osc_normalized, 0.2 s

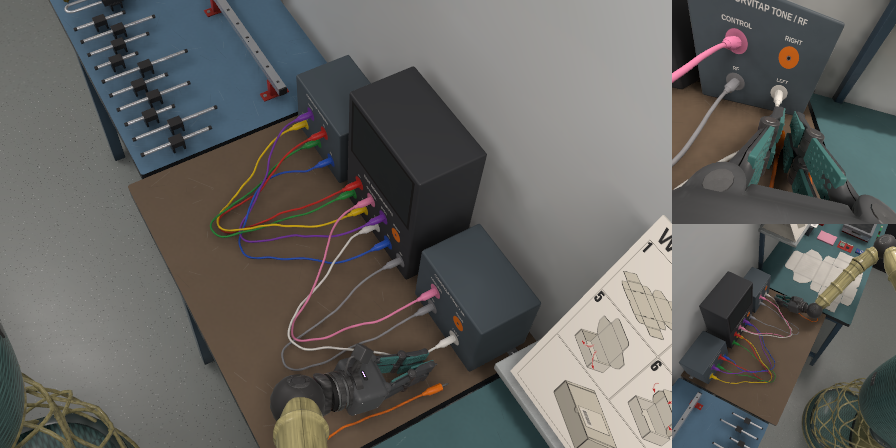R 771 -310 31, 95 -8 -30, -8 -100 -1, 11. Camera 367 -743 1333, 27 48 -83, 87 -49 0

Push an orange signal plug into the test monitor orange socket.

[0.003, -0.012, 0.072, -0.009, 0.004, -0.001, 1.00]
